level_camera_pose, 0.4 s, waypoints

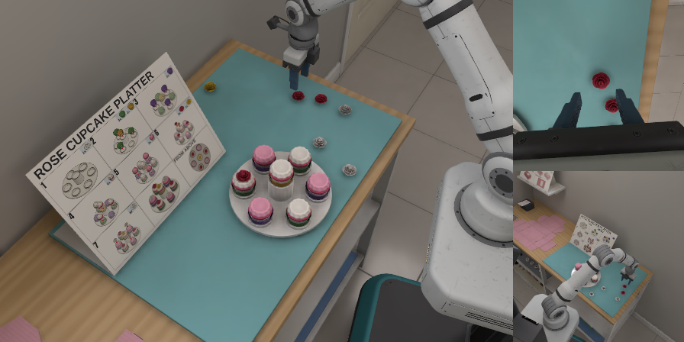R 103 1007 1065, 1 100 0, 51 0 86, 50. Camera 1096, -1 80 60, 100 1 0
R526752516501600500551500586050

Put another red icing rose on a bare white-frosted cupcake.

R526753517501600500551500586050
